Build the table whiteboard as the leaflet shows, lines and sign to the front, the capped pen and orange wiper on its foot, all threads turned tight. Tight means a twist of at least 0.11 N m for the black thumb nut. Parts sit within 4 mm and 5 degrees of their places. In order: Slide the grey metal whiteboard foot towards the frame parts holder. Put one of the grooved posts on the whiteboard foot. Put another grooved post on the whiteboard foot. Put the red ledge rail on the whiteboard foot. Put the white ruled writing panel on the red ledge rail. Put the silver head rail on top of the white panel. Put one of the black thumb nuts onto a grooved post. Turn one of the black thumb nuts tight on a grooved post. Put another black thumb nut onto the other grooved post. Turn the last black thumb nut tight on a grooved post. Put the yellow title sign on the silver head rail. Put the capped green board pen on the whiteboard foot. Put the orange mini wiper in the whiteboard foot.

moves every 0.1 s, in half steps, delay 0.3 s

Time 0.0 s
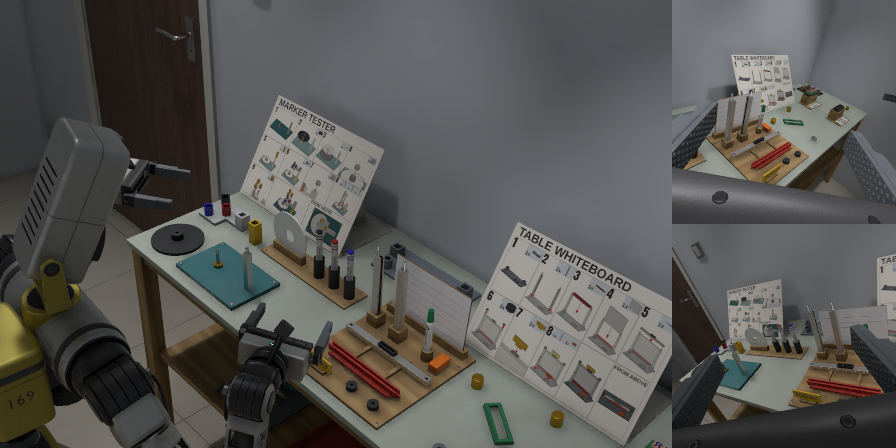C533 R487736541527507596596510472110e459802477 L426725625599507484485498401110e354787657

hold
R500496500 L500496500
R500486500e500486500 L500486500e500486500
R500472500e498472501 L500472500e499472498
R500460500e500460500 L500458500e500460500
R500450500e507450496 L500450500e503450505
R500450500e507450496 L500450500e503450505
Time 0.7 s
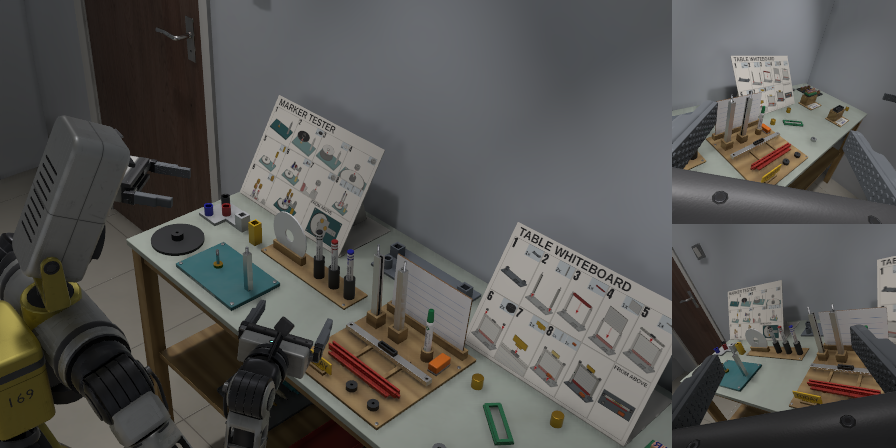C533 R487732541527507596596509472110e460799477 L426721625599507484485498401110e354783657

R500454500e503454498 L500454500e502452503
R500458500e502458499 L500458500e500458500
R500458500e500460500 L500460500e500460500
R500460500e498460501 L500460500e499462498
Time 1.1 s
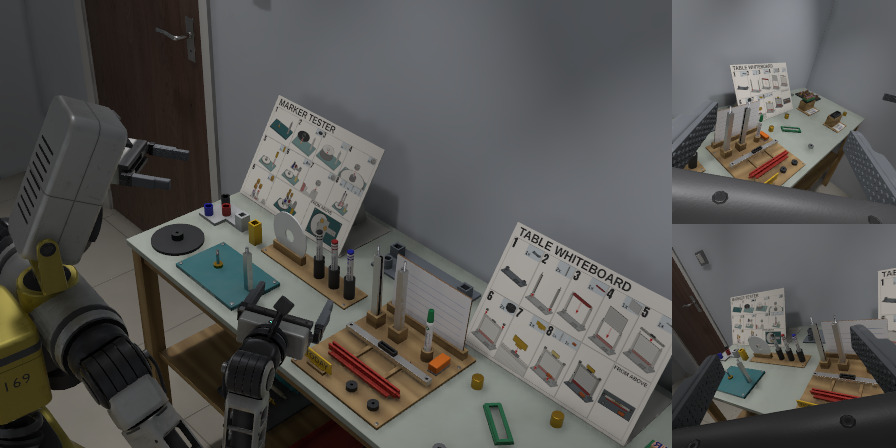C533 R487722541527507596596510472110e461788476 L426711625599507484485498401110e355773658

R500462500e497462502 L500462500e498462497
R500462500e497462502 L500462500e499462498
R500460500e500460500 L500458500e500460500
R500458500e500458500 L500458500e500458500
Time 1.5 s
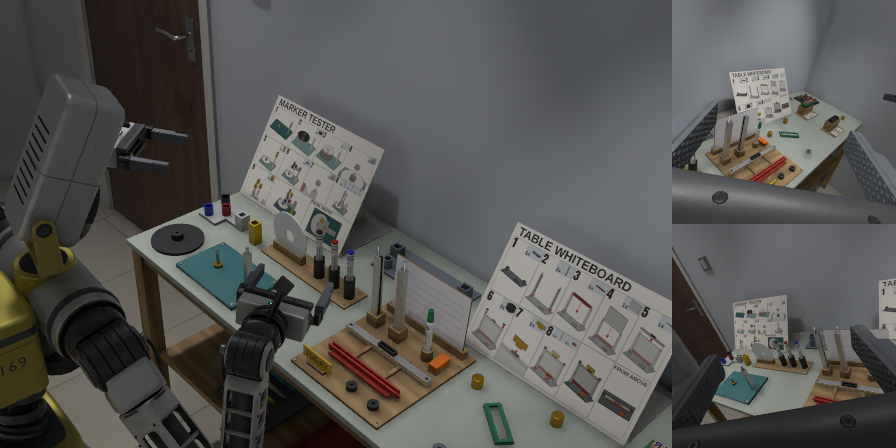C533 R487713541527507596596509472110e461779477 L426702626599507484485498401110e355764658

R500462500e497462502 L500462500e498462497
R500472500e490472506 L500472500e493474493
R500486500e492486505 L500486500e496488493
hold
